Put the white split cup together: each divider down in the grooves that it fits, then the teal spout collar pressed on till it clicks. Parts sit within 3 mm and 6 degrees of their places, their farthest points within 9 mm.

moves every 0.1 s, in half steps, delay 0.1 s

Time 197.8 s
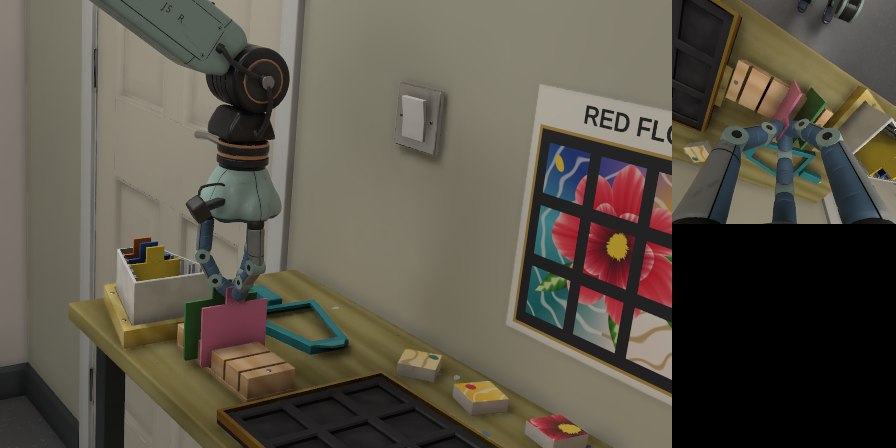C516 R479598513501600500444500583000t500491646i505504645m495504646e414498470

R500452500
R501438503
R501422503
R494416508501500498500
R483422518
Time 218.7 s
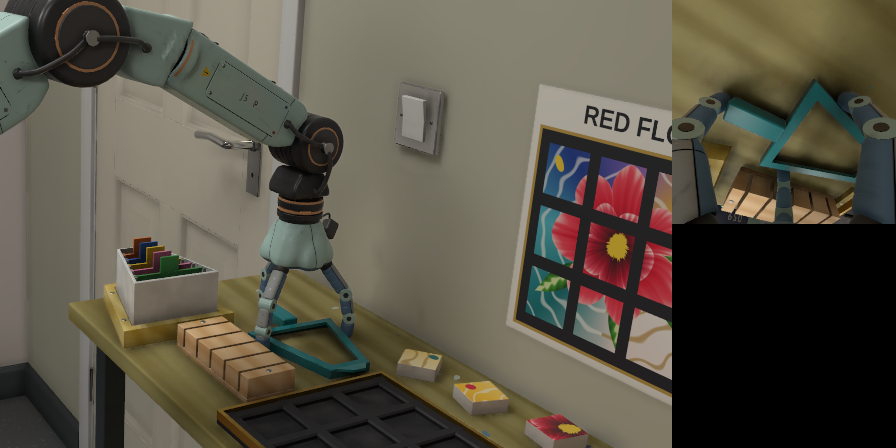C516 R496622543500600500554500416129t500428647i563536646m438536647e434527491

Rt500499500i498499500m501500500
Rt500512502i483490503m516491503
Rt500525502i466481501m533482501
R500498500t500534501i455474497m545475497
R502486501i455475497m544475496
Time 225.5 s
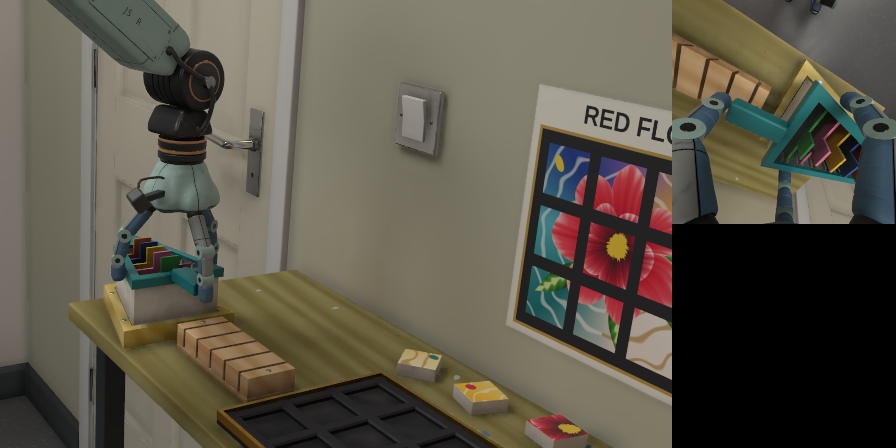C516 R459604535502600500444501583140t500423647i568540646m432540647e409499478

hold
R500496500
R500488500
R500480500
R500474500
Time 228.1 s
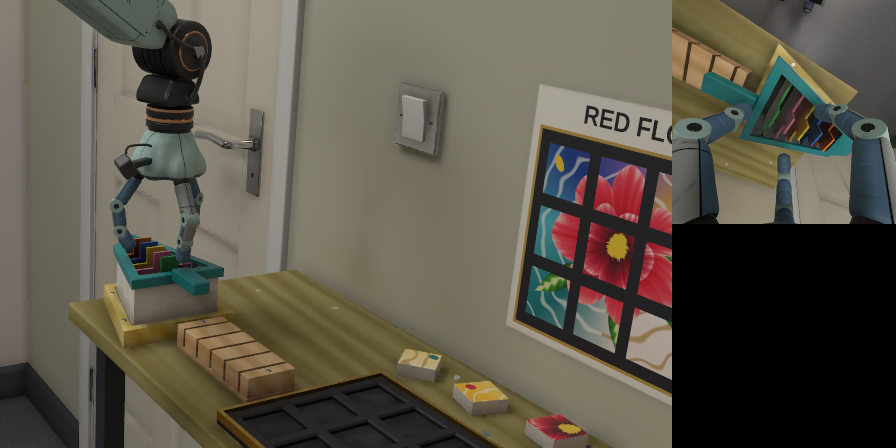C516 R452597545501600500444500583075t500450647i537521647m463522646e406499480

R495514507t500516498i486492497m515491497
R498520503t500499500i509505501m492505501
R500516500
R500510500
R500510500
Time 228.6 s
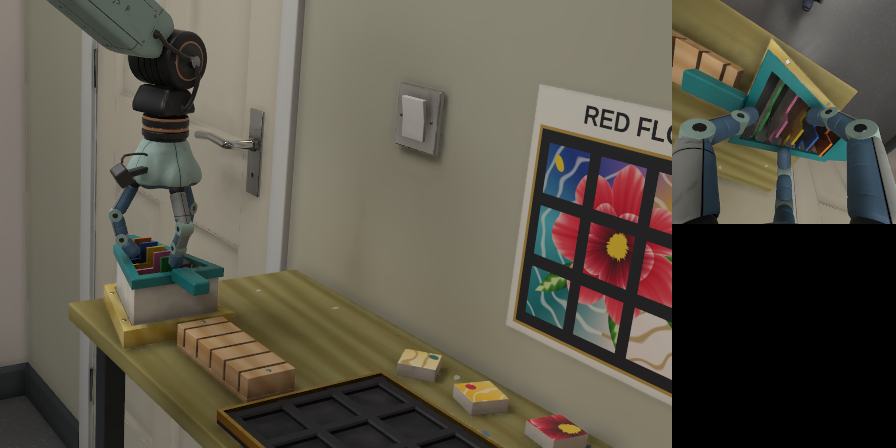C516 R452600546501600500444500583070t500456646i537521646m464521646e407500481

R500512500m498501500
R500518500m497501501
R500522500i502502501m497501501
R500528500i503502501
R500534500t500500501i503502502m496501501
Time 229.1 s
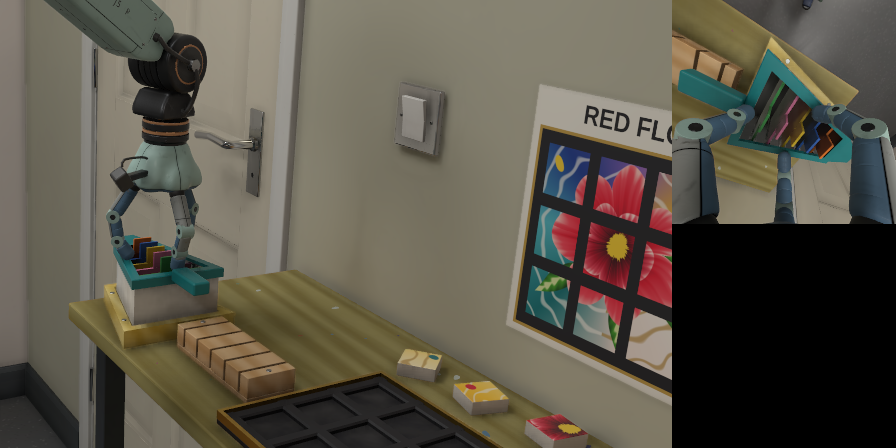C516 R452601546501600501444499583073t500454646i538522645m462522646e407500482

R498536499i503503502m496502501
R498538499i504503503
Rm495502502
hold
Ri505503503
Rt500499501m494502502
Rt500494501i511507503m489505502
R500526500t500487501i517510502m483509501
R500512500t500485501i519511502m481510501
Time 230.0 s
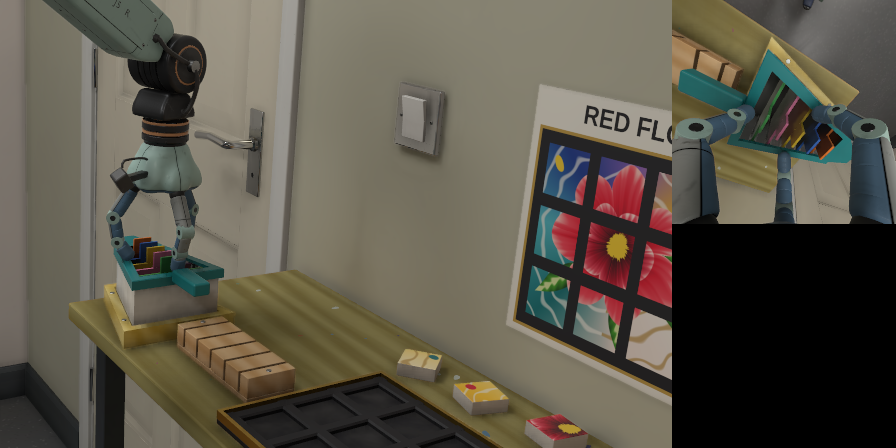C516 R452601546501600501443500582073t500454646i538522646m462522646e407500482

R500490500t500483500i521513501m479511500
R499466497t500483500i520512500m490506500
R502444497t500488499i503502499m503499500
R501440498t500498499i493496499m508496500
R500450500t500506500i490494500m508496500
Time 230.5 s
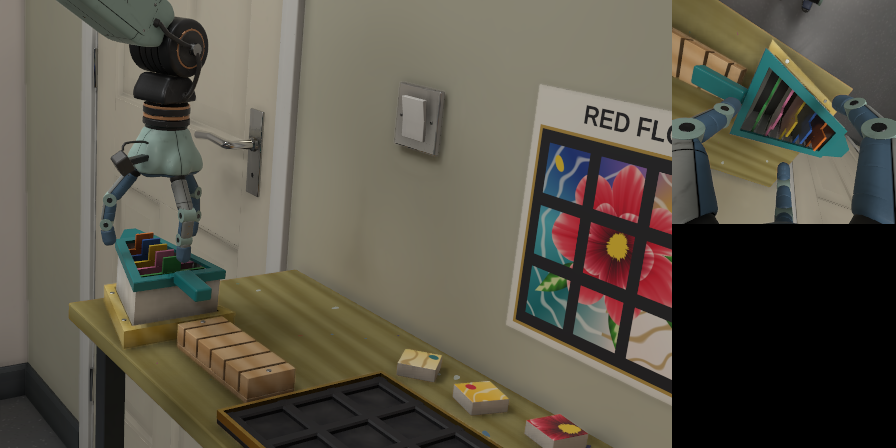C516 R452592545501600501444500583113t500436647i557533647m445531647e405498479

R499460502t500508500i493496500
R500474500
R500490500
R502498501
hold
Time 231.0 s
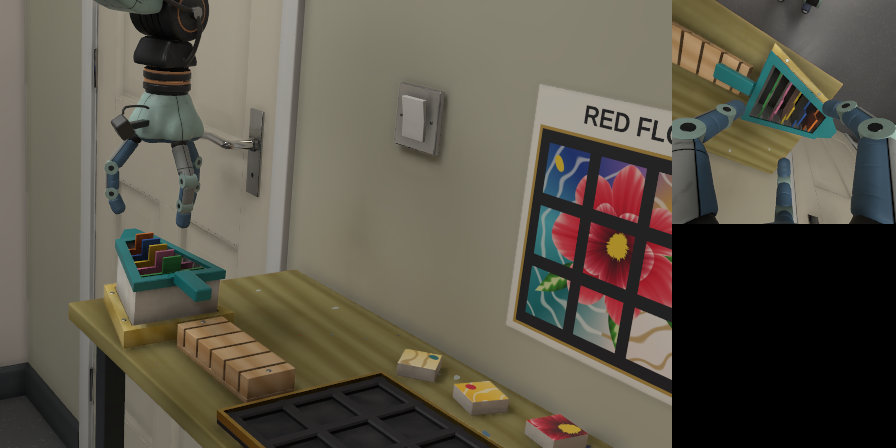C516 R452585545501600500444500583097t500444647i549528647m451528647e404497477

hold
hold
hold
R501512498t500509500i491495500m509495500
R501524496
R502532497t500508500i496498500m504498500
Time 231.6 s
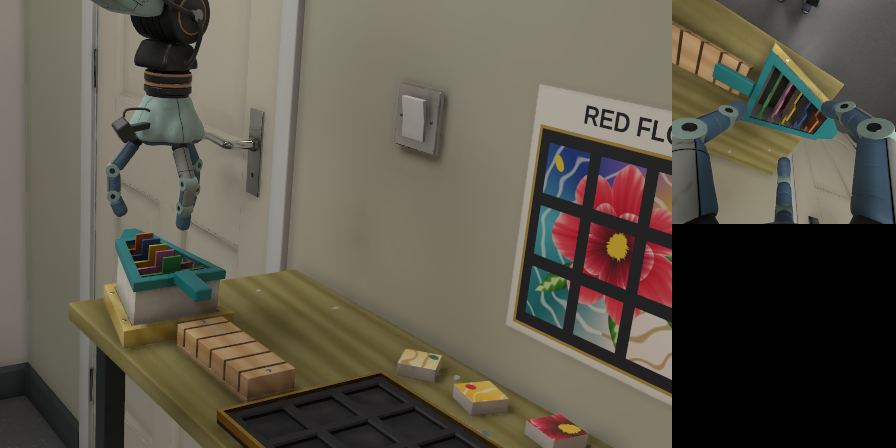C516 R452587545501600500444500583084t500450647i543525647m457525647e404497478

R503534495t500499500i500499500
R503536495t500506499i491494498m509494498
R502536497t500502500i498498500m503498500
R501530498t500510499i489494498m511494498
R500524500t500499501i502502501m498502501
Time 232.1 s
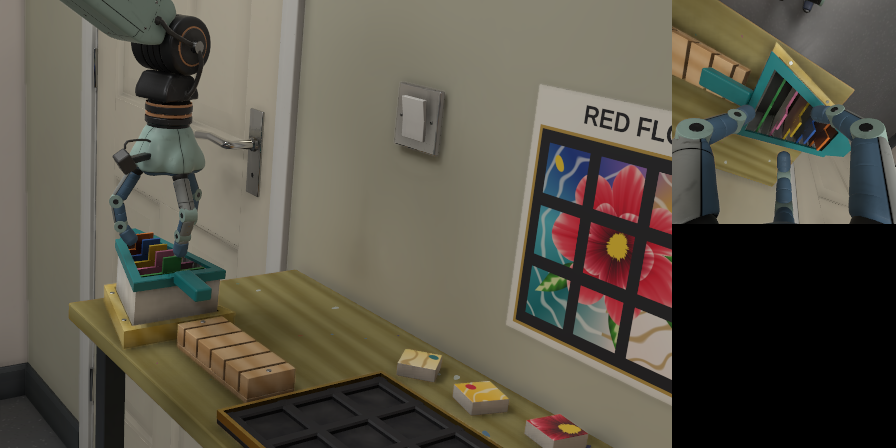C516 R453597544500600500444500583070t500456646i537521646m463521646e406499480

R500516500t500498500
R499510502i505503501m495503501
R498508503
R495508504
R495508504
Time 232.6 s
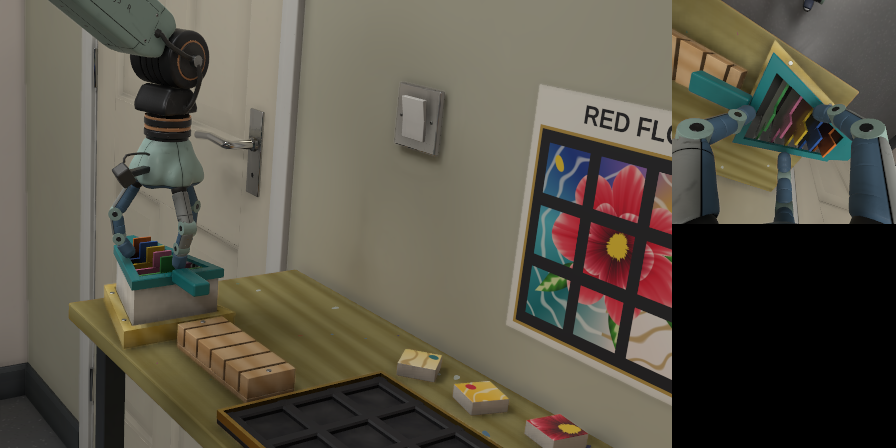C516 R452600545501600500444500583074t500455646i539523647m461523647e407499481

R497510505
R498512503
R499516502
R500522500
R500530500
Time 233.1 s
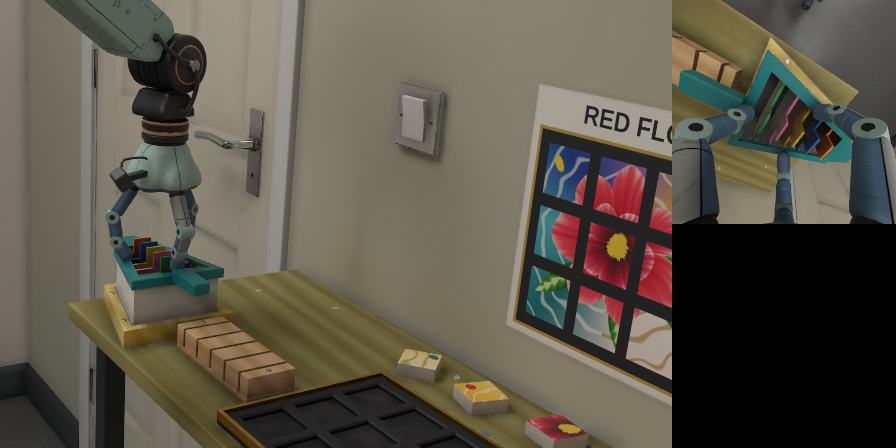C516 R452601546500600501444499583075t500454646i540522646m461522646e407500482

R500534500
R500538500t500500501i500502502
hold
R500538500
Rm499502502
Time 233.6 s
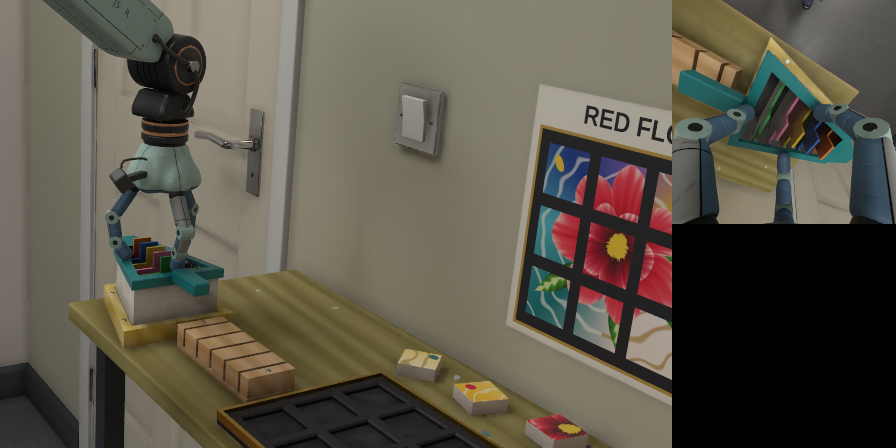C516 R452601546501600501444500583075t500455646i540522645m460522646e407500482

hold
Ri500502503
hold
Rt500499501i500503503m499502502
R500538500i500503503
R500528500m499502502
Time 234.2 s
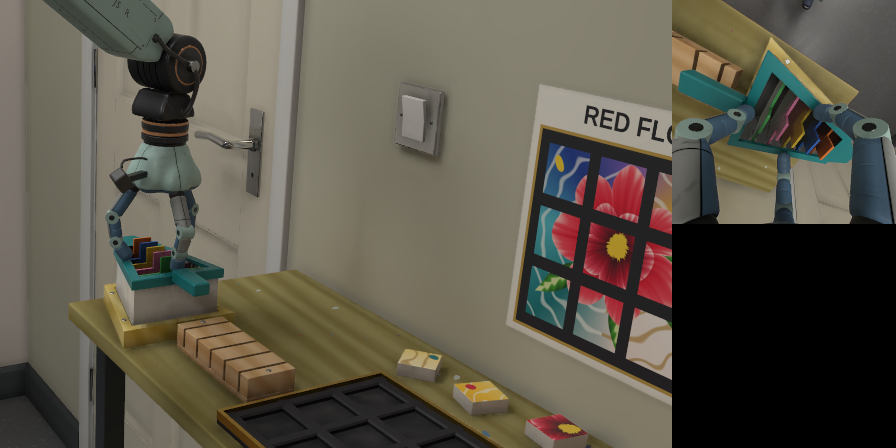C516 R452601546501600501444499583075t500455646i540522646m461522646e407500482

R500514500t500499501i500503503
R500490500t500499501i500503503
R500466500t500499501
R499446502i500501500
R500440500t500500499i500498498m501499499
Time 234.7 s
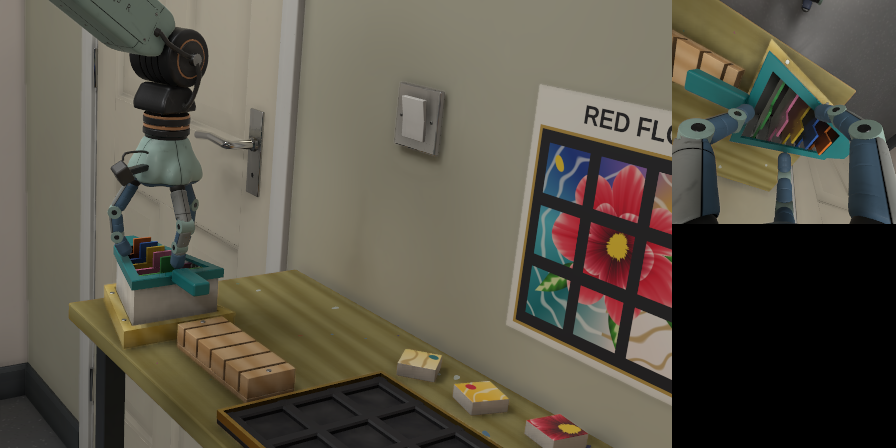C516 R452596546500600500444500583078t500454648i540525649m459524648e406498480

R502448501
R502456501
R500472500
R500488500
hold
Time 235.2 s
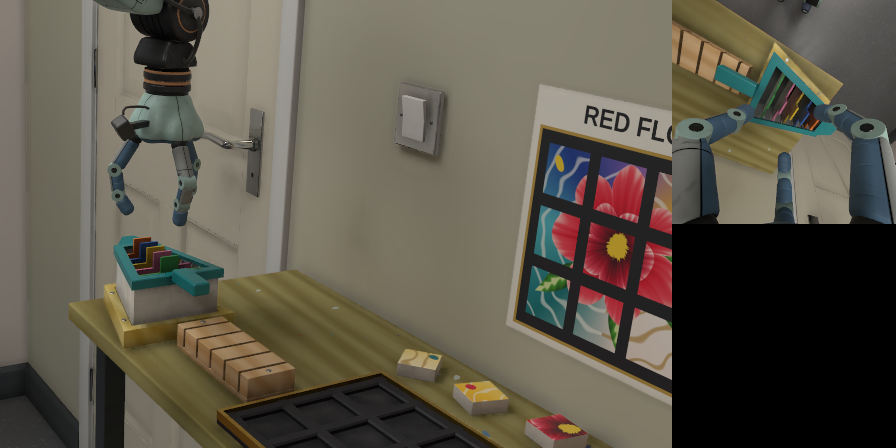C516 R452584546501600501444500583076t500454646i540523647m461523647e404496477

hold
hold
R500500500
hold
hold
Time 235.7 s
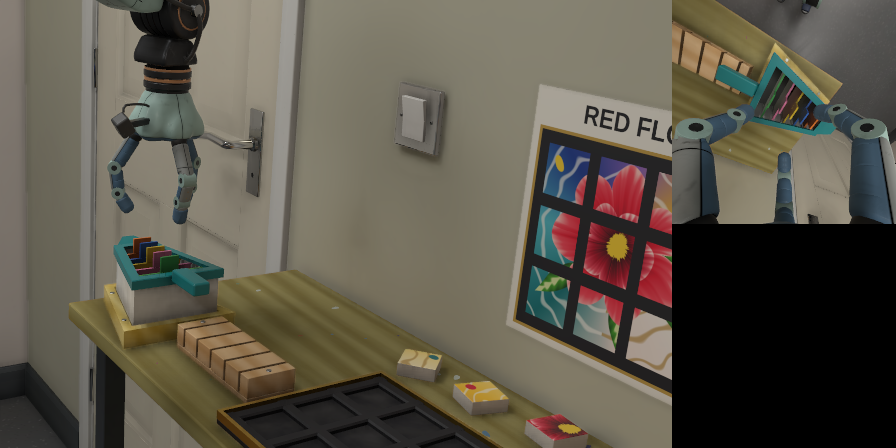C516 R452584546501600500444500583076t500454646i540523647m461523647e404497477

hold
hold
hold
hold
hold
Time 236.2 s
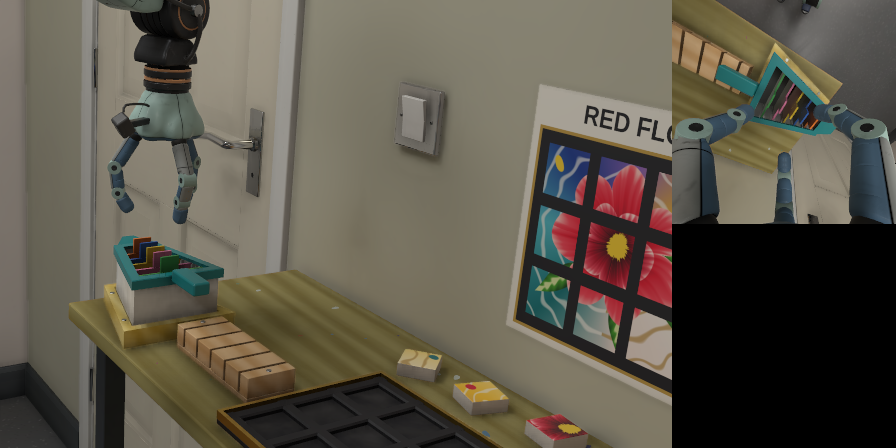C516 R452584546501600500444500583076t500454646i540523647m461523647e404497477

done
